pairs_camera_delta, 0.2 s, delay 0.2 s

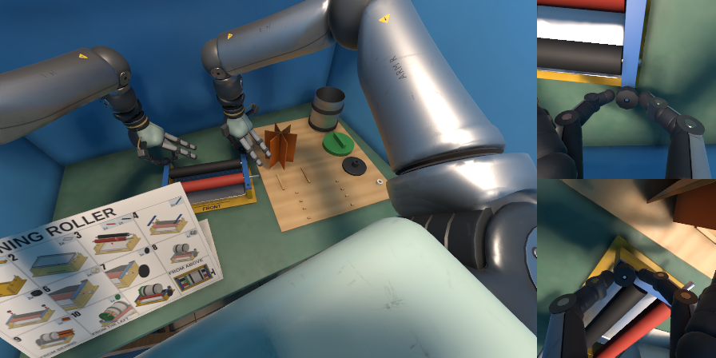R -93 -105 688, 4 59 81, 80 46 -38, 28, tips 0 -24 145, 23 103 129, 0 21 146, -23 99 132. L -348 -64 658, 6 58 81, -98 20 -8, 28, tips 0 24 145, 23 -103 129, 0 -22 147, -23 -100 131. Base. Head -27 54. Camera 1415, 0 -59 -81

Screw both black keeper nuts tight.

R: position x=+0 y=+0 z=+0 grip=-19 thumb thumb_x=+0 thumb_y=+3 thumb_z=-1 index index_x=+0 index_y=+0 index_z=+0 middle middle_x=+0 middle_y=-9 middle_z=-1 ring ring_x=+0 ring_y=+3 ring_z=-3 | L: position x=+0 y=+0 z=+0 grip=-20 thumb thumb_x=+0 thumb_y=-6 thumb_z=-2 index index_x=+0 index_y=+3 index_z=+3 middle middle_x=+0 middle_y=+11 middle_z=-3 ring ring_x=+0 ring_y=+0 ring_z=-1 | base forward=+0 left=+0 turn_left=+0.0
